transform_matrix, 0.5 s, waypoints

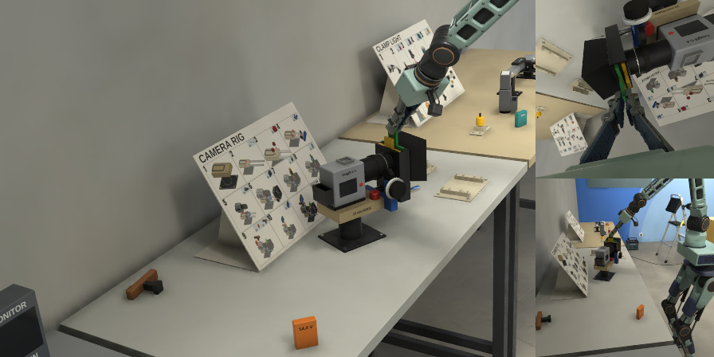R 567 -120 253, 57 -28 -77, 46 89 1, 5. Base. Camera -191 1514 870, 53 -76 -38, -84 -54 -10
matrix: -0.683 0.456 0.571 0.567 0.358 0.890 -0.283 -0.120 -0.637 0.011 -0.771 0.253; gripper: 0.005
base: 0.000 0.000 0.000

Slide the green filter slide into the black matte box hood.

matrix: -0.681 0.456 0.573 0.567 0.359 0.890 -0.282 -0.120 -0.639 0.013 -0.769 0.248; gripper: 0.000
